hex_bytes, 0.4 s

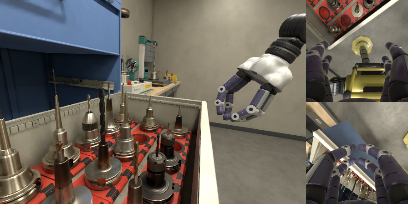R 307 157 531, -42 89 19, 43 38 -82, 6, tips 30 -16 235, 29 16 235, -29 16 234, -29 -16 235. L 103 -90 21, 0 100 0, 81 -1 59, 202, tips 29 117 235, 29 -117 235, -29 -117 235, -29 117 235. Camera 310, 1 23 97, 100 -5 0

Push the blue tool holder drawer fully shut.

6E287D955884765806F8E800800800800800800800800800800800800800804800800800802000800800800800800800800800800800800800
